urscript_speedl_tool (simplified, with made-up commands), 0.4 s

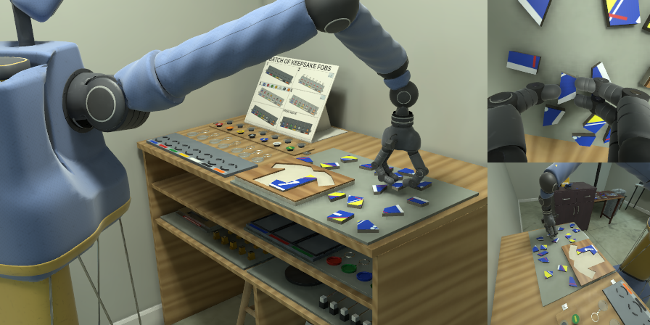R 399 679 1660, -3 100 2, -76 -4 65, 20, tips 0 -24 159, 15 18 160, -15 19 160. Base. Camera 1579, -2 33 94, 100 7 0

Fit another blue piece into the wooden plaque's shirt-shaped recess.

speedl(in_tool([0.013, 0.167, -0.043, 0.02, -0.02, 0.08]), a=5)
rq_move(247)
set_thumb([0.000, 0.000, 0.000])
set_index([0.000, 0.000, 0.000])
set_middle([0.000, 0.000, 0.000])
set_base([0.000, 0.000, 0.000])
